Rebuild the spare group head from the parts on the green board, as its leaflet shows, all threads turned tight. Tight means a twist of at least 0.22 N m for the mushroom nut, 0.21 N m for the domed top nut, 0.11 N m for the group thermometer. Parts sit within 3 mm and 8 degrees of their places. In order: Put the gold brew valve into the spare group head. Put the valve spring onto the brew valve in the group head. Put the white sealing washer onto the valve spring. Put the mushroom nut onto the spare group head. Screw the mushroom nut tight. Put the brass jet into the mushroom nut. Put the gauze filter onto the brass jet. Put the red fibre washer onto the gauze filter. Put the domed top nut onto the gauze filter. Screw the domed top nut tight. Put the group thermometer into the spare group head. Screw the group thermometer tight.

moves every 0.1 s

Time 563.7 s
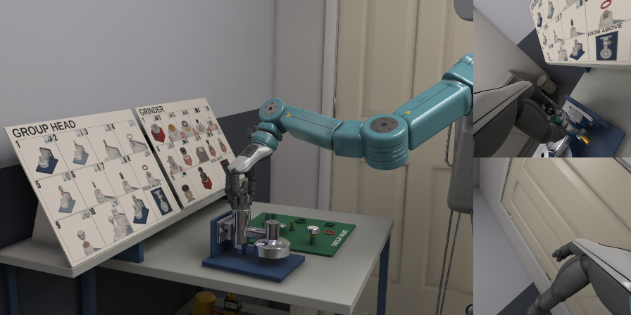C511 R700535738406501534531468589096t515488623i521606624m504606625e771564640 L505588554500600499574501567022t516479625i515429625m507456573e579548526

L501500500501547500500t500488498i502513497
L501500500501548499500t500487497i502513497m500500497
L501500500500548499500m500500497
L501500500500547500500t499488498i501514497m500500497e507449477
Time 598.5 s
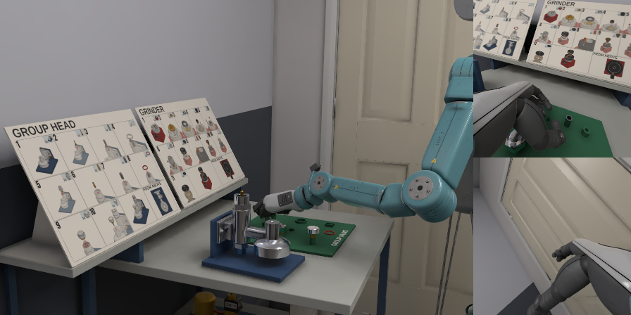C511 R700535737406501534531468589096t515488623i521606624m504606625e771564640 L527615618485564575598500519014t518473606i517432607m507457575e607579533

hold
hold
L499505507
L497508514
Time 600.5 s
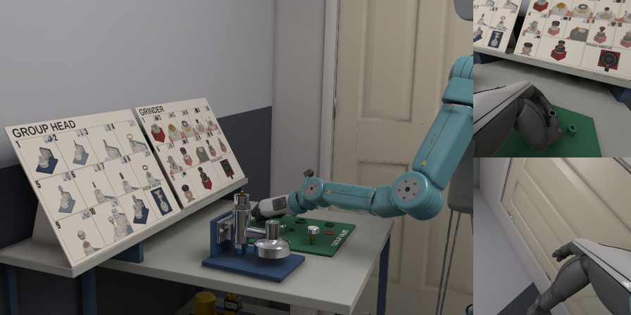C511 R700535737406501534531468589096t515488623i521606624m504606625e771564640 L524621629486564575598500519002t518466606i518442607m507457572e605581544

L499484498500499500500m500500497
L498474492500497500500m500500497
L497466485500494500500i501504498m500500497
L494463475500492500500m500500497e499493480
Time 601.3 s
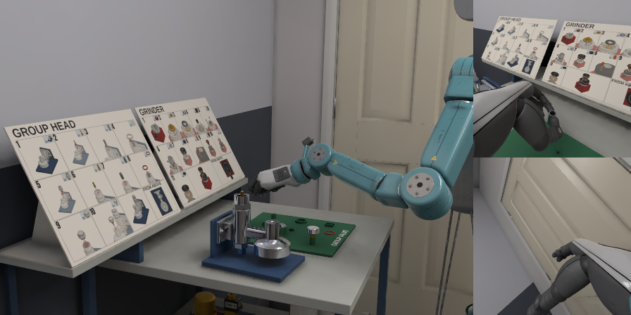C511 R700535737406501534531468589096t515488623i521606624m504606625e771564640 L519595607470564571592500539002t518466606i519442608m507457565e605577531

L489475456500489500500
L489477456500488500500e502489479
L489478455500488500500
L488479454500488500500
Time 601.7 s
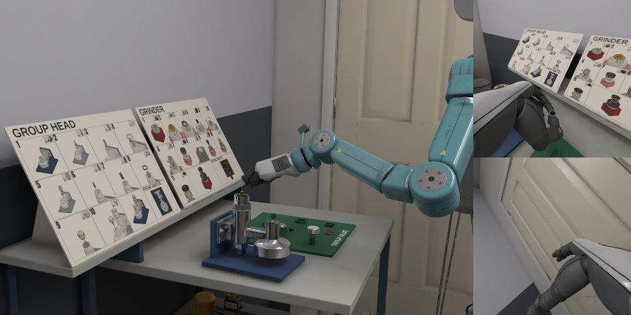C511 R700535737406501534531468589096t515488623i521606624m504606625e771564640 L513585588458564565584500554002t518466606i519442608m507457565e606572522

L488481454500488500500
L488483453500488500500e504490485
L488484453499488500500e503490486
L489487455499488500500e503493490
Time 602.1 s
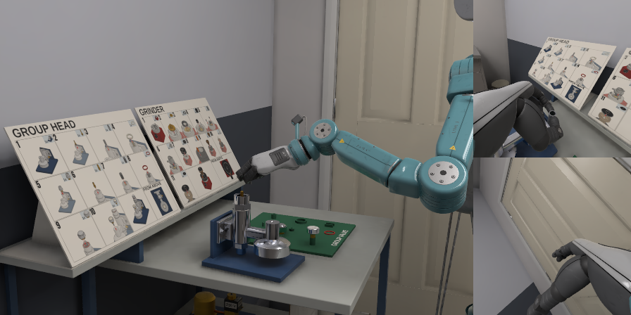C511 R700535737406501534531468589096t515488623i521606624m504606625e771564640 L508578568448564556573500568002t518466606i519442608m507457565e607568516

L489490458500487500500e503497494
L492496467500489500500e502499497
L494501478500492500500
L497503489
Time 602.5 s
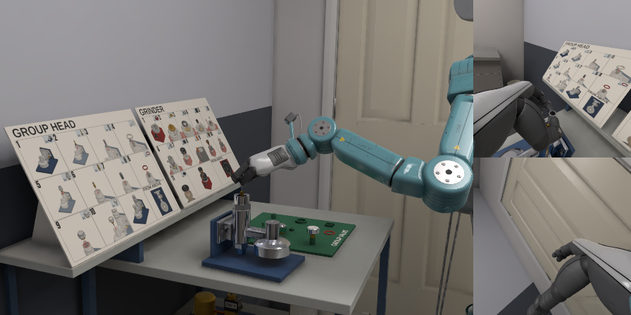C511 R700535737406501534531468589096t515488623i521606624m504606625e771564640 L504577555441564549564500577002t518466606i519442608m507457565e608567514

L499501496
L500500499499499500500
hold
L500500501
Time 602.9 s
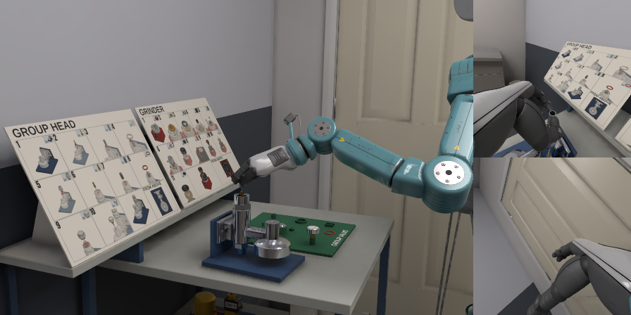C511 R700535737406501534531468589096t515488623i521606624m504606625e771564640 L504577555440565548563500578002t518466606i519442608m507457565e608567514

hold
L500504500
L500508500
L500511500
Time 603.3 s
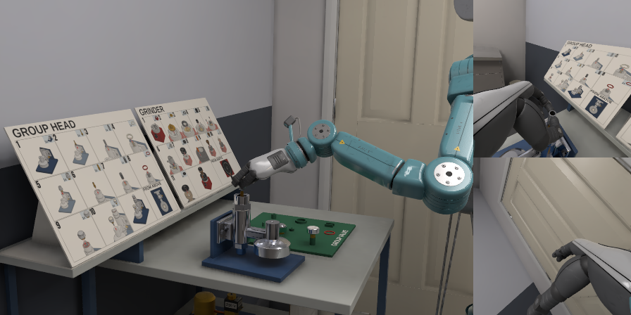C511 R700535737406501534531468589096t515488623i521606624m504606625e771564640 L504579555440564548563500578002t518466606i519442608m507457565e609568515

L500511500
L499509501
L499506501
L499503500
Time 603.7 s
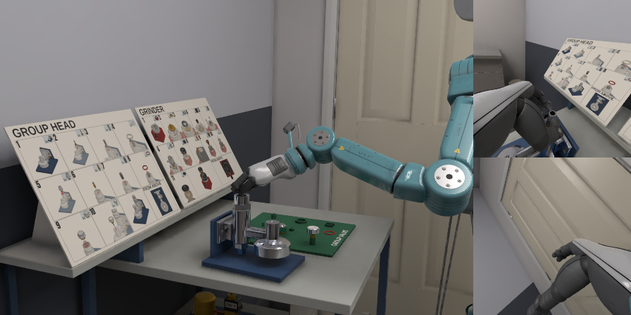C511 R700535738406501534531468589096t515488623i521606624m504606625e771564640 L504582555440564548563500578002t518466606i519442608m507457565e610570516

L500502499
L501501499
L502501500
L501501501
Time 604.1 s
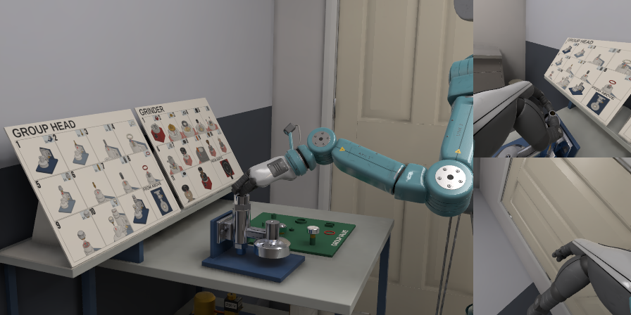C511 R700535737406501534531468589096t515488623i521606624m504606625e771564640 L504583555440564548563500578002t518466606i519442608m507457565e610570516

hold
L499501501
L498502500
L499503500
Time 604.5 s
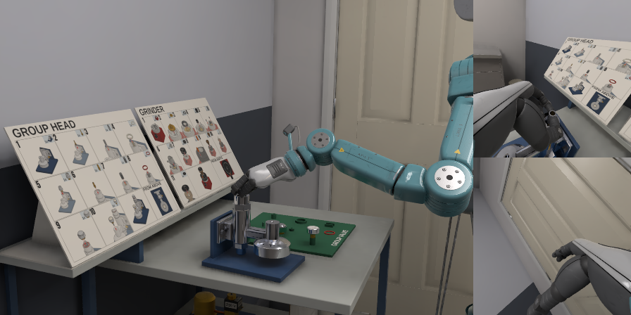C511 R700535737406501534531468589096t515488623i521606624m504606625e771564640 L504584555440565548563500578002t518466606i519442608m507457565e610570516

L501503499
L501502499
L500501500
hold
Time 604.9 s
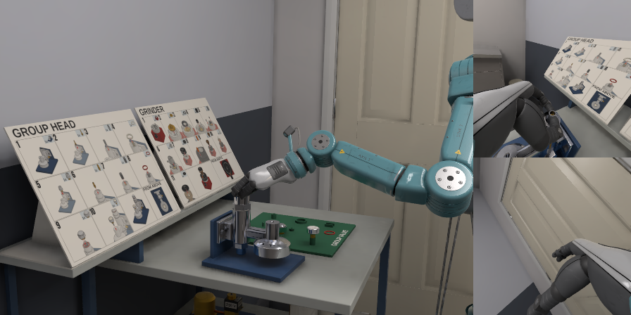C511 R700535737406501534531468589096t515488623i521606624m504606625e771564640 L504584555440564548563500578002t518466606i519442608m507457565e610570516

hold
Lt501498499m500499500
Lt500499500i500501499
Lt500501500i500499500m500501500
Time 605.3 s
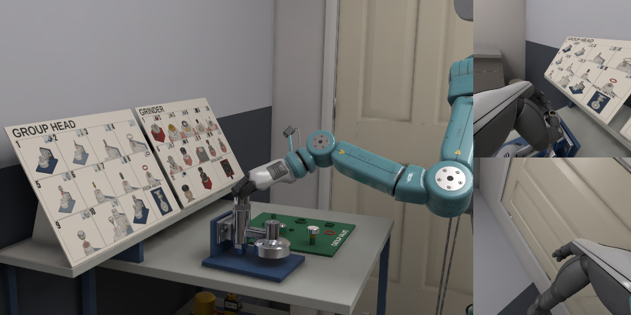C511 R700535737406501534531468589096t515488623i521606624m504606625e771564640 L504584555440564548563500578003t518467606i518442608m507456565e610570516

Lm500501500
Lt500502500i500498500
Lt500503501i500498500
Lt499505500i499495500
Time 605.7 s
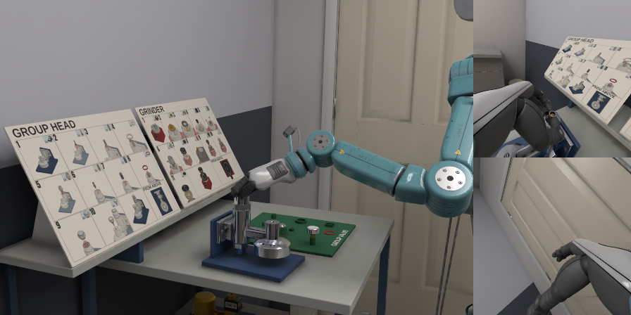C511 R700535737406501534531468589096t515488623i521606624m504606625e771564640 L504584555440564548563500578006t518469607i518439608m507457565e610570516

Lt499506500i499493500m500500505
Lt500504500m500500506
Lm500500506
Lm499499505
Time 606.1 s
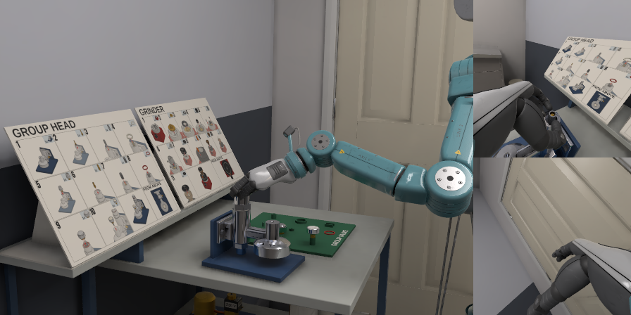C511 R700535737406501534531468589096t515488623i521606624m504606625e771564640 L504584555440564548563500578014t517474607i517433608m507457571e610570516

hold
hold
L503491498t499504500i499496500m500500501
L507482497500501500500t499507500i499493500e501491490
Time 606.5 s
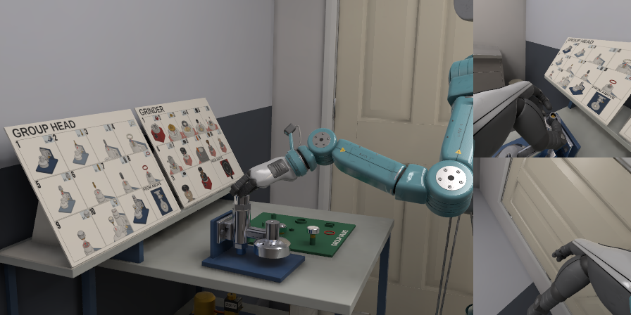C511 R700535738406501534531468589096t515488623i521606624m504606625e771564640 L505582554440564548563500578018t517476607i517431608m506456574e610570516

L514481501497506497500
L522486508494511493500
L530495518490516490500
L536502525488519489500
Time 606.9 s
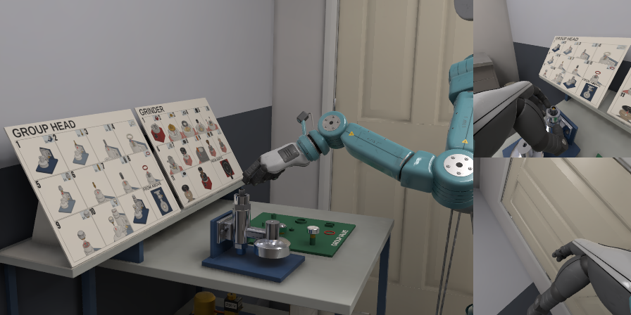C511 R700535737406501534531468589096t515488623i521606624m504606625e771564640 L516578559456575550576501565025t517481607i516426608m506456574e611563509

L539508529487520489500e498481484
L540513531487520490500e495482488
L539516532487519492500e492484492
L537517532487519493500
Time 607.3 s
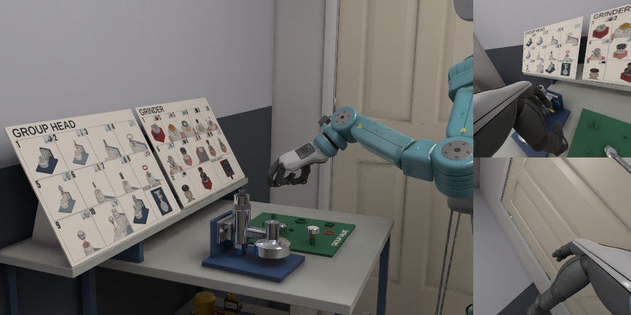C511 R700535737406501534531468589096t515488623i521606624m504606625e771564640 L533584572480588542591501542025t517481607i516426608m506456574e609556504

L536520532486518494500
L536521532486518495500
L536522532486518496500
L535524532486518496500
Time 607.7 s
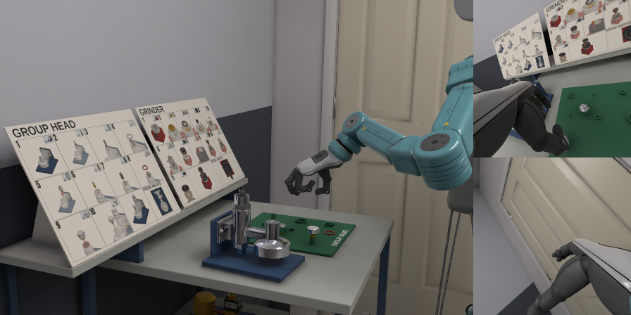C511 R700535737406501534531468589096t515488623i521606624m504606625e771564640 L550594585495596526599501516025t517481607i516426608m506456574e602553506

L534527532486517497500
L533529531486517498500
L530530529487517499500
L525530525488515500500
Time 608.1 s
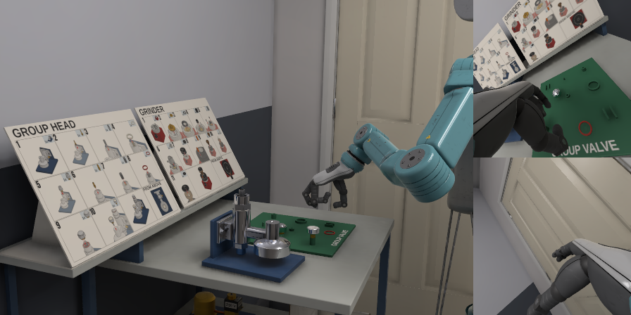C511 R700535738406501534531468589096t515488623i521606624m504606625e771564640 L563606596500600506600500492025t517481607i516426608m506456574e598562517

L516526517492510500500
L508519510496506500500
L503511504
hold
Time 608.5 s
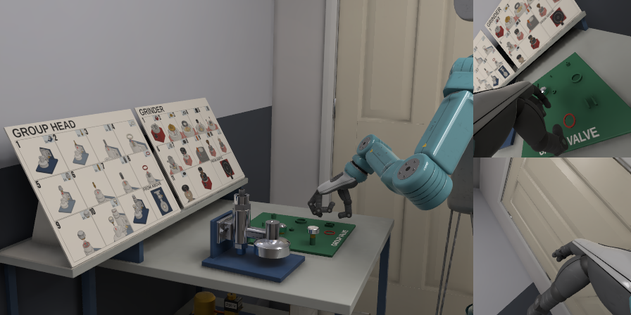C511 R700535737406501534531468589096t515488623i521606624m504606625e771564640 L566613600500600500599500484025t517481607i516426608m506456574e599568523

L501500500500500500500
hold
L500500500
L500502501
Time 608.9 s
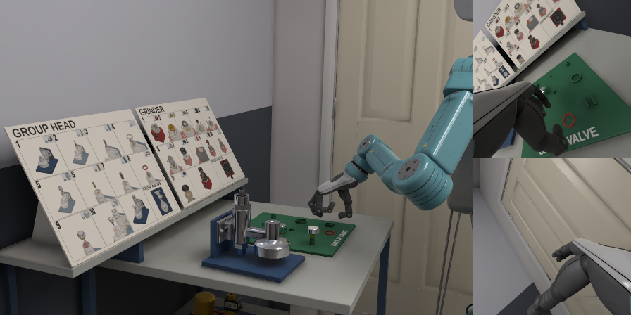C511 R700535737406501534531468589096t515488623i521606624m504606625e771564640 L566613600500600500599500484025t517481607i516426608m506456574e599568523

L500508502
L500515503
L500519503
L500518503
